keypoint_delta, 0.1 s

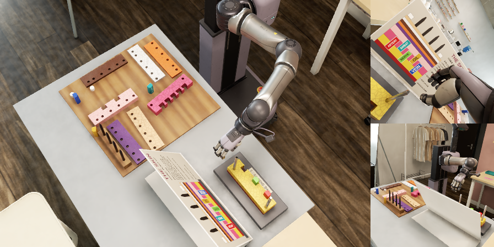R 114 1365 567, -9 100 -3, -82 -9 -57, 30, tips 12 18 104, 18 61 105, 3 61 105, -11 61 103. Base. Camera 1576, -2 90 45, 100 2 0

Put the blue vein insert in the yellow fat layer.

R445510533493500496493497496t500500500i500500500m500500500r500500500 B500500500
